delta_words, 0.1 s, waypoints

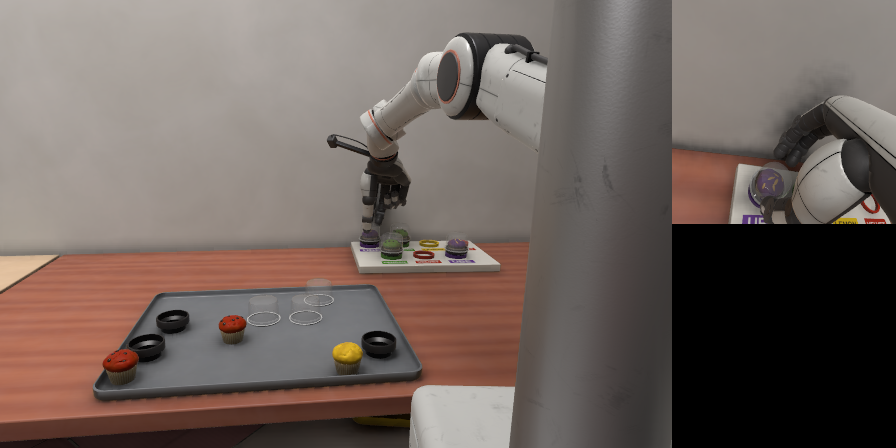R 91 257 1154, -11 99 9, 31 -5 95, 53, tips 21 29 177, 34 104 178, 9 103 178, -14 57 94, -30 56 85. Base. Camera 1143, 0 22 97, 100 0 0

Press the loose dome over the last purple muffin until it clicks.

R down 10 tipaway 0 open 1t500499500i500500500m500500500r500500501l501500500 B500500500
